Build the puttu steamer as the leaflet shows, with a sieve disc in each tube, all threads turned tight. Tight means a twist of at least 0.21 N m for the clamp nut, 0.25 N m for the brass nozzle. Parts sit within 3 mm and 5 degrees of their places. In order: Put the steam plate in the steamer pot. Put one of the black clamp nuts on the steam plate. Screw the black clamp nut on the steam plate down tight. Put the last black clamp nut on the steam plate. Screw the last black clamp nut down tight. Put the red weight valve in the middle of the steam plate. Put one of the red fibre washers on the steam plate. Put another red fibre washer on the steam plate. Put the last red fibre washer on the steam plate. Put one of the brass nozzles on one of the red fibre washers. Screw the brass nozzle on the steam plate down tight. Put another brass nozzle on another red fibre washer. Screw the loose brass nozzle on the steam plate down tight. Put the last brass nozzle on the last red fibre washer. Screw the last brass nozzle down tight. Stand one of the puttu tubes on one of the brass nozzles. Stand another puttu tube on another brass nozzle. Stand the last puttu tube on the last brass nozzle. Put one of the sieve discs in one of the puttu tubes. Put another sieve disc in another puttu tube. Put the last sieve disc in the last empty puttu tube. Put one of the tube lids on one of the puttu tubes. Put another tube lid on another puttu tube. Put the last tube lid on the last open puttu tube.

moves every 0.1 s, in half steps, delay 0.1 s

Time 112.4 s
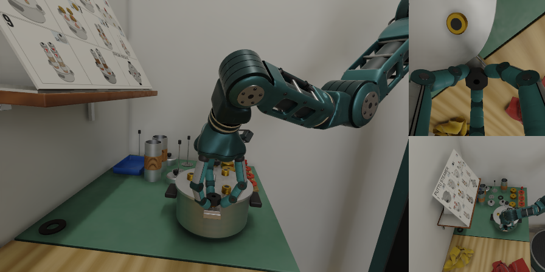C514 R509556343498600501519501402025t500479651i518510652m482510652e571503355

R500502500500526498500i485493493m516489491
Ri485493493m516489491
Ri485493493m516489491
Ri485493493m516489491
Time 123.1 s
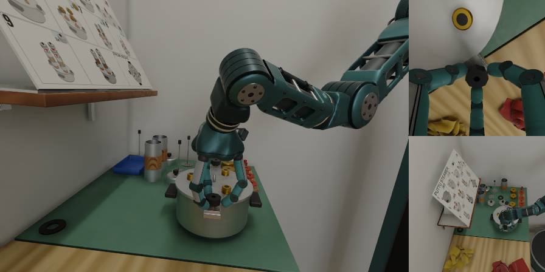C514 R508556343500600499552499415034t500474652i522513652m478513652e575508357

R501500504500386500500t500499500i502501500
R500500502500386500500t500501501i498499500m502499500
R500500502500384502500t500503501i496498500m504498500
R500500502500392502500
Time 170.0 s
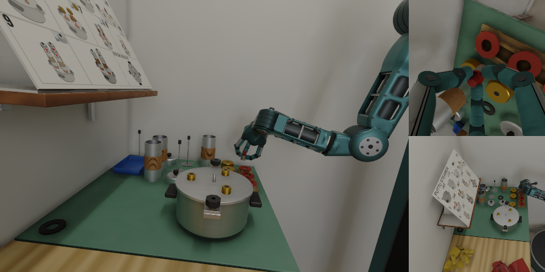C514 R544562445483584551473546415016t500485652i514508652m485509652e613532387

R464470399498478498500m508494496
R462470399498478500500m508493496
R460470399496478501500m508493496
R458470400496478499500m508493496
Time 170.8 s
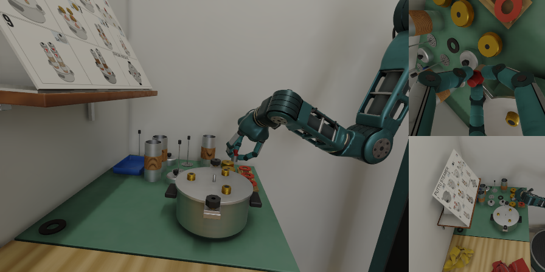C514 R528550403470586542501544410016t500485652i514508652m484509652e605529378

R453470405498480498500i493495496m508493496
R453470405498480498500i493495496m508493495
R451470407496480499500i493495496m508493495
R453474415496480499500t500504498i494496497m507493496
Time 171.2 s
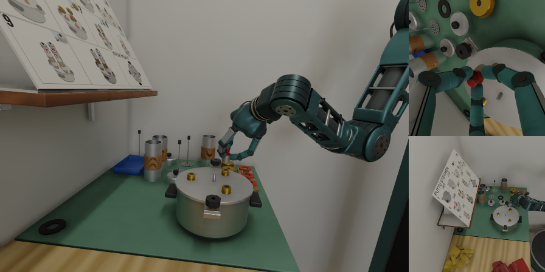C514 R518544384465587536513542410016t500485652i514508652m485509652e596525370

R465492439496486499500i496496498m505494497
R480514469498492498500i496496498m505494497
R494518491i495496498m506494497
Ri495496497m505494497
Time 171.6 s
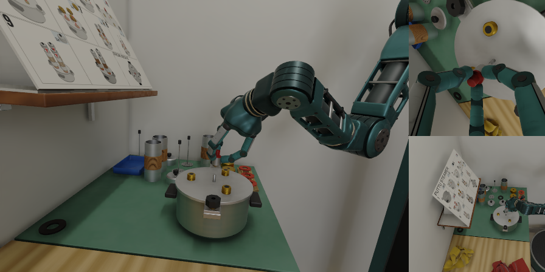C514 R511544373463588531522541411017t500485652i514508652m484509652e592523366

R500500500i495496497m505494497
Ri495496497m506494497
R500500500i496496498m506494497
R500510500i496496498m506494497
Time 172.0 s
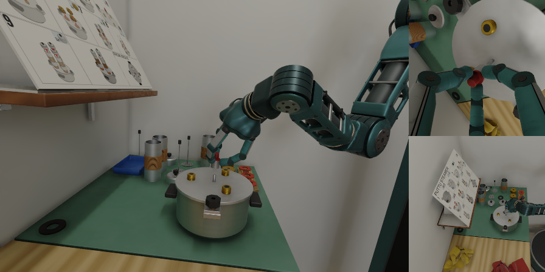C514 R511544373463588531522540411017t500485652i514508652m484509652e593523366

R500520500499498496500i496496498m506494497
R500524500i495496498m506494497
R500520500i495496498m506494497
R502520500i495496498m506494497
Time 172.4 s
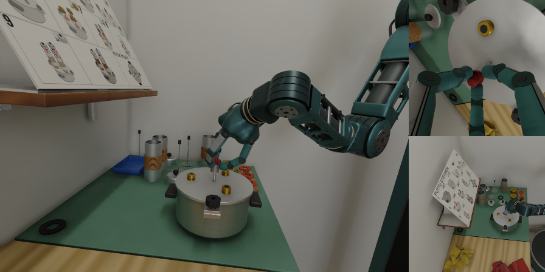C514 R511548373464588530523540411017t500485652i514508653m484509652e593523367

R502518500i495496498m506494497
Ri495496498m506494497
Ri495496497m506494497
Ri495496497m506494497
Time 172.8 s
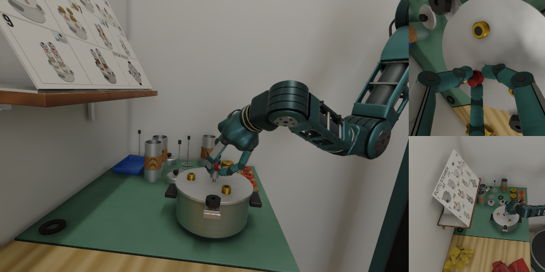C514 R512551372464588530523540411017t500485652i514508653m484509653e594524367

R500500500i495496497m506494497
Ri496496497m506494496
R500506500i496496497m506494496
R500510500i496496498m506494497
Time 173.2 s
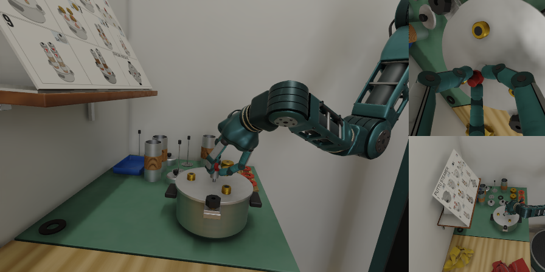C514 R512551372464588530523540411017t500485652i514508653m484509652e594524367

R500514500i495496498m505494497
R500514500t500503499i497497498m504495498
Rt500501500i499499499m502498499
Rt500499500i501500500m499500500
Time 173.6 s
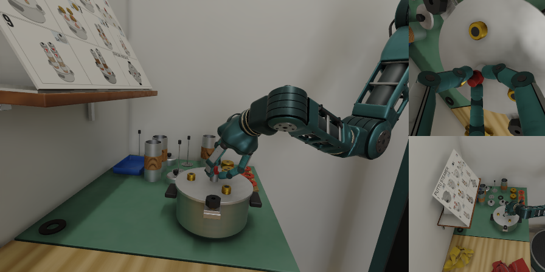C514 R511554372464588530523540411017t500485652i515508653m484509652e594524367

Rt500499500i501501500
Rt500498500i502501500m498501500
Rt500497500i502501500m498501500
Rt500494500i505503500m495503500
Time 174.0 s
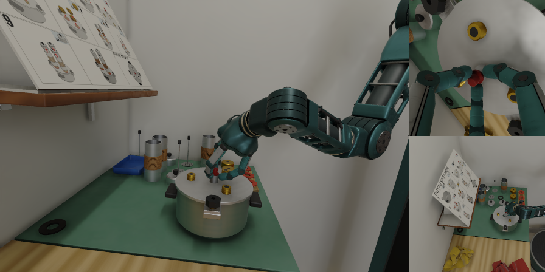C514 R512554372464588530523540411021t500483652i516509653m483510653e594524367

Rt500490500i508505500m493504500
hold
hold
Rt500498500
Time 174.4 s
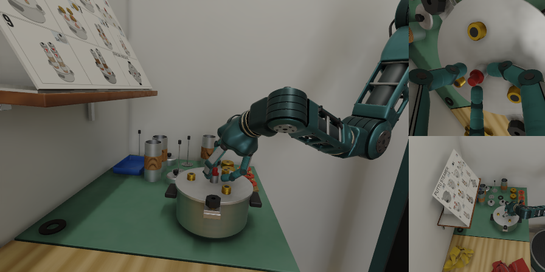C514 R512554372464588530523540411036t500474652i523513653m477513653e594524367

hold
R500498500
R504486497
R507472493
R508466490
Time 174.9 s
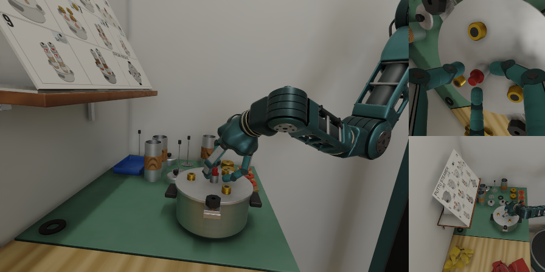C514 R512552372464588530523540411040t500472652i525514653m475514653e594524367

R509468492
R508482497
R502494500
R500500500
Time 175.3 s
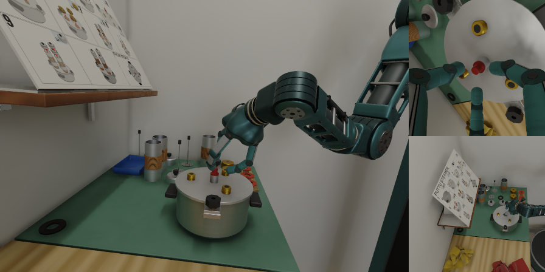C514 R514547371464588530523540411040t500472652i525514653m475514653e594524366

hold
R500496502t500497500i502501500m498501500
R506484509497498494500t500492500i507504500m493504500
R512472522494494487500t500487500i511506500m489506500
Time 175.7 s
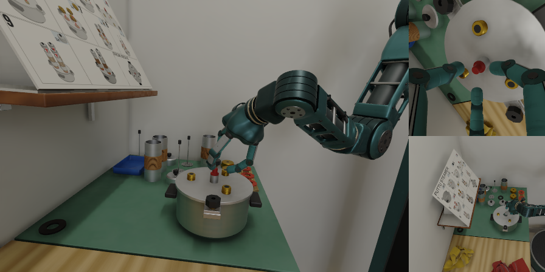C514 R514546371465589530524539411045t500469652i526515653m474515653e594523366

R528474546493486481500
R545488569492480479500
R557508581493476481500
R559520583493476483500
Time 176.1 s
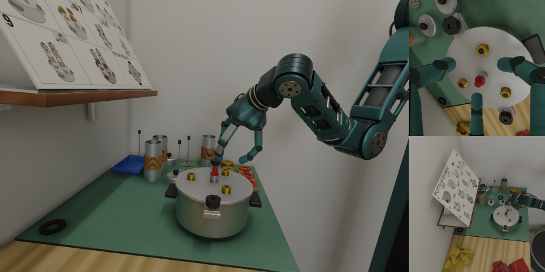C514 R522543383475595521540530413065t500459652i535520653m465520653e598527374

R559530583493476485500
R555536582494476487500
R553540582494476487500
R549542583494476487500
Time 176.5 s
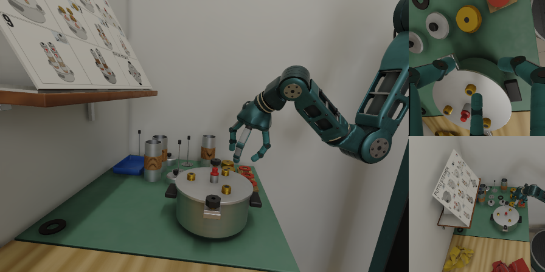C514 R534550400482598512557520421066t500459652i536521653m464521653e611531383

R547546581493474485500
R544552578493474483500
R537562573493474483500
R531566564493474483500
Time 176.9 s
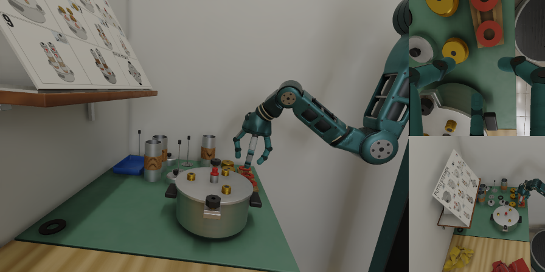C514 R542559414491599505571510430066t500459652i536521653m464521653e618532386

R522558545493480485500
R513544526496486489500
R504524511
R503508504
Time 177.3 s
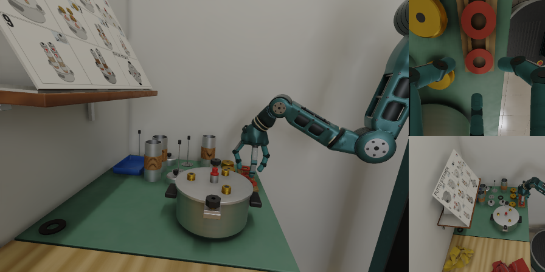C514 R546571423500600500580500440066t500459652i536521653m464521653e619533389

hold
hold
hold
hold
R500516498500504500500
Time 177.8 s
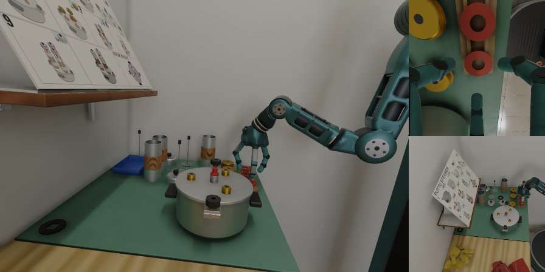C514 R547570423500600500580500440066t500459652i536521653m464521653e619533388

R502532498500510500500
R504542497500510500500
R502540498500508500500
R502536498
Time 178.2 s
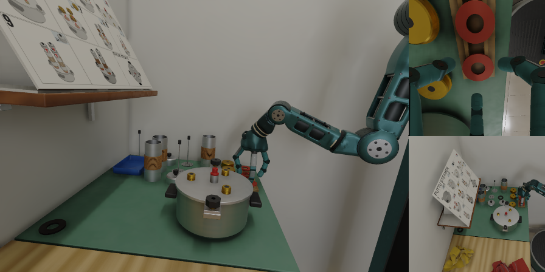C514 R547577422500600500577500436066t500459652i536521653m464521653e621533388

R500530498
R500518500
hold
hold
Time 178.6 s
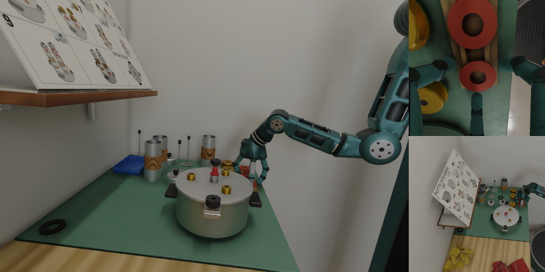C514 R547582422500600500576500435066t500459652i536521653m464521653e621533387

Rt500503500i497498500m503498500
Rt500505500i495497500m505497500
hold
Rt500505500i495497500m505497500
Rt500505500i495497500m505497500
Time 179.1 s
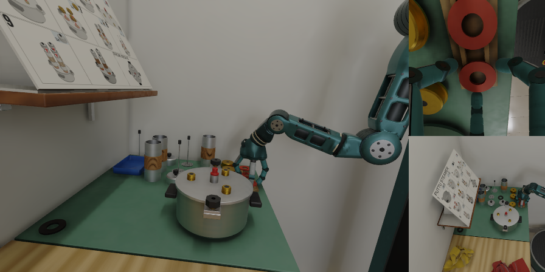C514 R547582422500600500576500435057t500463652i532518653m468518653e621533387

Rt500505500i495497500m505497500
Rt500505500i495497500m505497500
Rt500499500i499500500m505497500
Rt500499500i499500499m505497500
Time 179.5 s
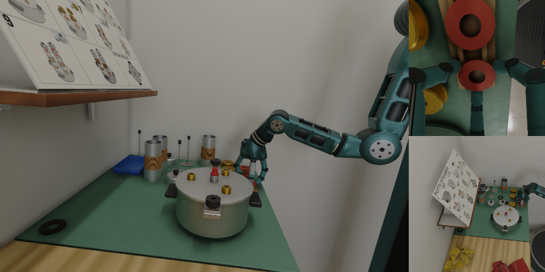C514 R547582422500600500576500435048t500467653i529517654m474515653e621533387

Rt500503499i495497498m503498499
Rt500508498i491495497m507496497
Rt500509498i488493496m508495496
R500498500m509495496
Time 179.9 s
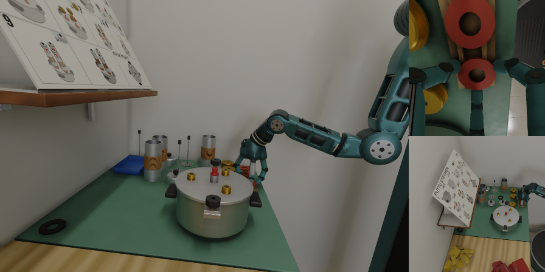C514 R547582422500600500576500435046t500467653i529517653m476514653e621533387

R500492500
R500484500m506497498
R500482500
R500482500
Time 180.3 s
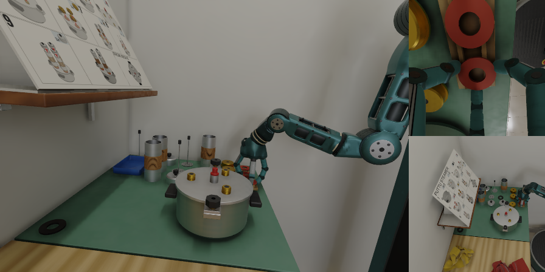C514 R547580422500600500576500435044t500468653i528516653m477513652e621533387

hold
hold
hold
R495478497500500502500
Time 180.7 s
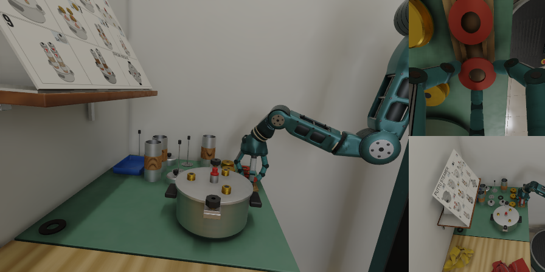C514 R547578422500600500576500435044t500468653i528516653m477513652e621533388

R490456490501500504500
R477432476503498504500
R467420461503496504500
R455416449501494504500
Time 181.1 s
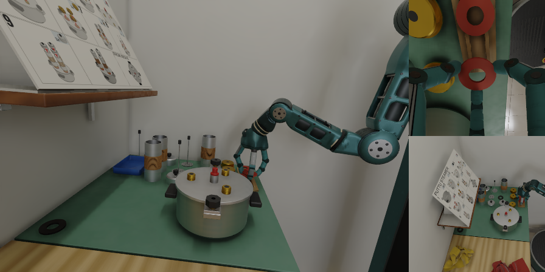C514 R544568419498600501577503436044t500468653i528516653m477513652e617532388

R447424442500494502500m507497498
R438432438500494500500m507497498
R432442435500494500500m507497498
R427452432498494500500i489494496m507497497
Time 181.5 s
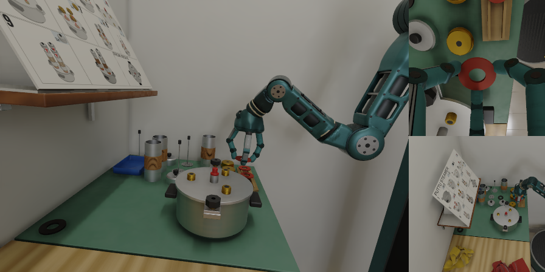C514 R533553407496600502579504439044t500468653i528516653m477513652e603529387

R425460430498492500500i488495496m507498497
R421466431500492498500i488495496m507498497
R419474429500492498500i489495497m507498498
R416480427500494498500i488495497m507498498
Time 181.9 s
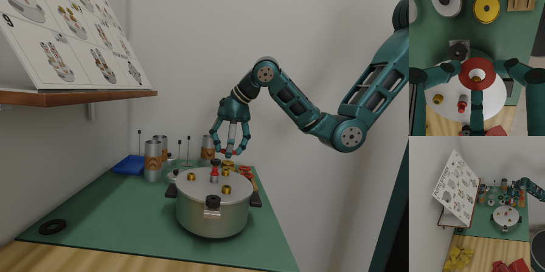C514 R517545392497600502582503443044t500468653i528516653m477513652e587522382

R419488429498492498500i488495496m507498498
R419496431498490498500i488495496m507498498
R426506436498488498500i488495496m508498498
R450520456500490498500i488495496m508498498
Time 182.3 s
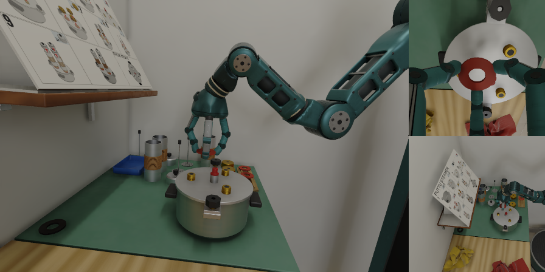C514 R500543378499600501586501448044t500468653i528516653m477514652e574512376

R476530480500492498500i488495496m508498498
R493524495i488495496m508498498
R500510500i488495496m508498498
Ri488495496m508498497
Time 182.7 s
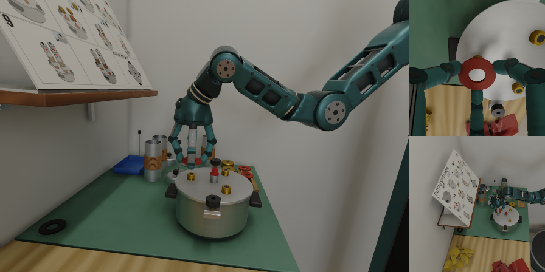C514 R495548373501600500588499452044t500468653i528516653m477514652e572511375

Ri488495496m508498497
R498502500i488495496m508498497
R500518500498500502500i488495496m507499498
R502532502i488495496m507499498
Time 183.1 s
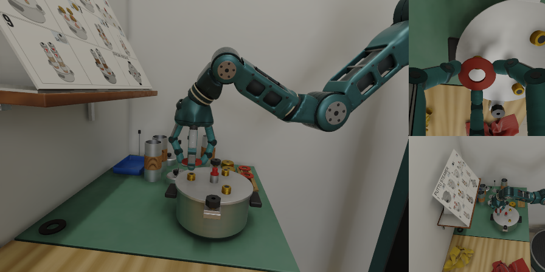C514 R495548373500600500588500452044t500468653i528516653m477513652e573511375

R504538501i488495496m507499498
R502530500i488495496m507498498
R500526500i488495496m507498498
R500522500t500505498i491497497m506499498
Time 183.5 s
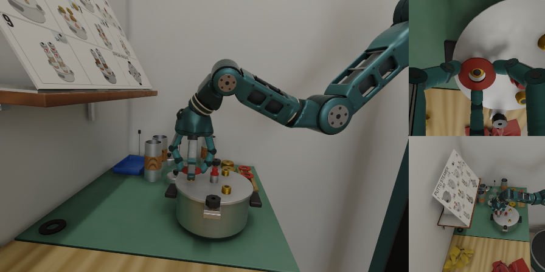C514 R496555373499600500588500452044t500468653i528516653m477514652e575513375

R500514500t500502499i497499499m502500499
Rt500499500i501500500m499500500
Rt500499500i501501500m499501500
Rt500498500i502501500m498501500
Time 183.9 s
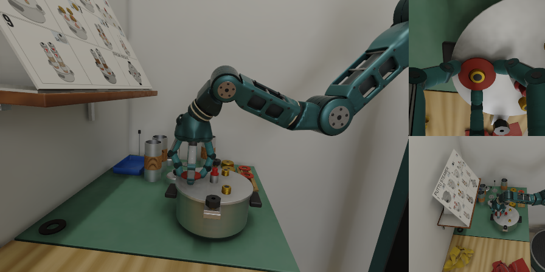C514 R495557373499600500588500452046t500467653i529517653m476514652e575513375

Rt500498500i502501500m498501500
Rt500494500i505503500m494504500
Rt500493500i508505500m491505500
Rt500496500i508505500
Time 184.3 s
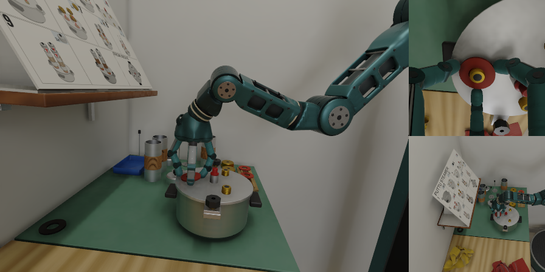C514 R495557373500600500588500452054t500463653i531518652m472516652e575513375

Ri507504500
R500498500
R500486500
R500470500i499500500
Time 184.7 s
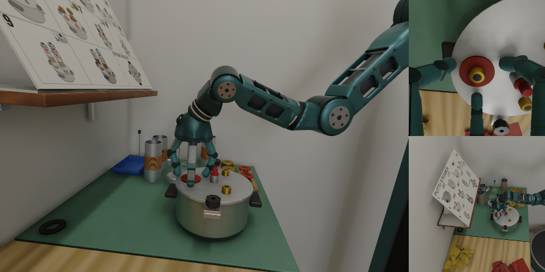C514 R496557373500600500588500452066t500460653i538522652m466520652e575513375

R498462500i497498500
R500466500i496498500
R500478500
hold
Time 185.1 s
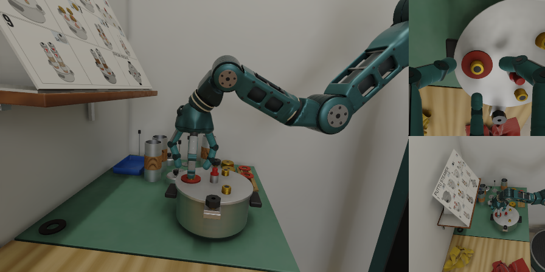C514 R496550373499600500588500452064t500460653i536521652m466520652e574512375

hold
hold
R505496519500506500500t500499500i501500500m499501500
R515494540500512500500
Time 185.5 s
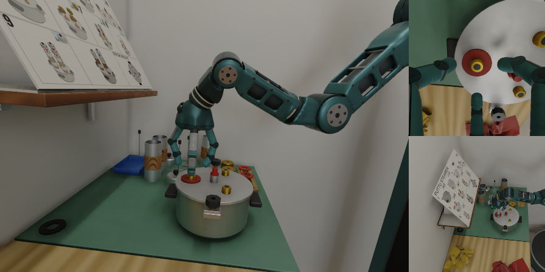C514 R496550374499600500587500451064t500460653i535520652m465520652e574512376

R528492568500520500500
R539490585500526500500
R545490596500530498500
R547492597500532498500
